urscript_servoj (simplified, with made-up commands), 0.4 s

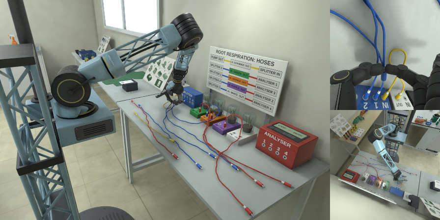R joints 15 66 54 95 -53 41 -59, 723 323 60, -1 28 -96, -42 87 26, 1, tips 0 -15 158, 30 117 164, 0 9 160, -30 116 164. Torso joints 607. Base. Camera -23 -839 659, 46 78 -43, 86 -51 0
servoj([0.2614, 1.1523, 0.9351, 1.6630, -0.9209, 0.7072, -1.0259])
rq_move(253)
set_thumb([0.000, -0.015, 0.158])
set_index([0.030, 0.117, 0.164])
set_middle([0.000, 0.009, 0.160])
set_ring([-0.030, 0.116, 0.164])
set_torso([0.607])
set_base([0.000, 0.000, 0.0000])

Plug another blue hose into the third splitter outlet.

servoj([0.2864, 1.1732, 0.8832, 1.6091, -0.8214, 0.6406, -0.8213])
rq_move(255)
set_thumb([0.000, -0.012, 0.156])
set_index([0.030, 0.120, 0.161])
set_middle([0.000, 0.005, 0.157])
set_base([0.000, 0.000, -0.0002])
